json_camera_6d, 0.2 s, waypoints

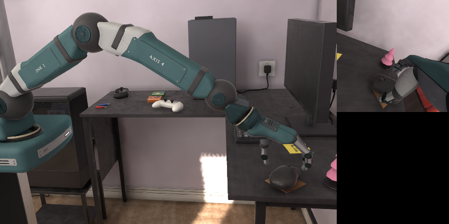R 292 124 782, 32 85 42, 82 -3 -57, 77, tips 15 0 125, 21 93 125, 4 93 125. Camera 1175, -5 -95 -30
{"arm": {"position": [0.292, 0.124, 0.782], "rotation": [0.471, -0.532, 0.703, 0.820, -0.029, -0.571], "gripper": 0.077, "thumb": [0.015, 0.000, 0.125], "index": [0.021, 0.093, 0.125], "middle": [0.004, 0.093, 0.125]}}

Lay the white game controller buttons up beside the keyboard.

{"arm": {"position": [0.277, 0.089, 0.812], "rotation": [0.428, -0.532, 0.731, 0.850, -0.038, -0.525], "gripper": 0.078, "thumb": [0.015, 0.000, 0.124], "index": [0.021, 0.093, 0.125], "middle": [0.004, 0.094, 0.125]}}
